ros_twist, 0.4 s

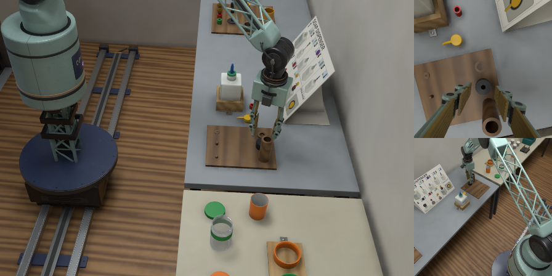R 914 -382 826, -1 1 -100, 94 -34 -1, 61. Camera 703 -1637 1946, 0 73 -68, 100 4 4

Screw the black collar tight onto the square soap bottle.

twist: {linear: {x: 0.000, y: -0.001, z: -0.012}, angular: {x: 0.00, y: 0.00, z: 0.00}}
gripper: {position: 0.061}
